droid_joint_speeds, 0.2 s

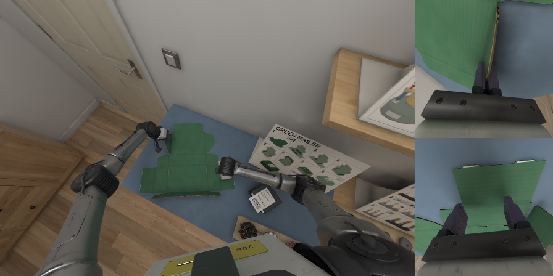R joints 15 31 -63 107 26 -86 -24, 301 -121 40, 0 0 -100, -100 6 0, 70. L joints 49 23 -77 50 88 -57 7, 569 171 40, -4 -39 -92, 16 91 -39, 2. Torso joints 628. Base. Head -12 69. Camera 215 -11 852, 35 -7 -93, -20 -98 0

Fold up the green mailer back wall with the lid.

[-0.25, 0.16, -0.09, 0.12, -0.20, 0.18, 0.11, 0.25, 0.00, 0.01, 0.03, -0.04, 0.02, -0.01, -0.08, 1.00, 0.000, 0.000, 0.000, 0.00, 0.00, 0.00]
